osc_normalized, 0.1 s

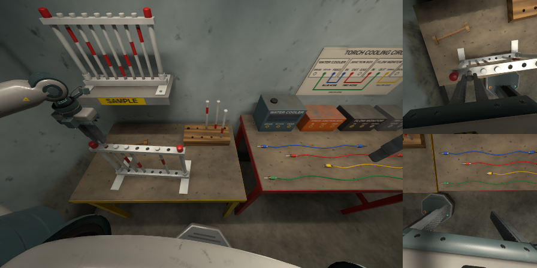R 411 -536 481, 0 0 -100, 0 -100 0, 128. L 425 515 355, 0 0 -100, 10 -99 0, 20. Base. Camera 130 12 827, 64 10 -76, 15 -99 0

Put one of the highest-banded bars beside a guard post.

[0.000, 0.000, 0.000, 0.000, 0.000, 0.000, -1.00, 0.003, 0.000, -0.008, 0.000, 0.000, 0.000, 1.00, 0.000, 0.000, 0.000]
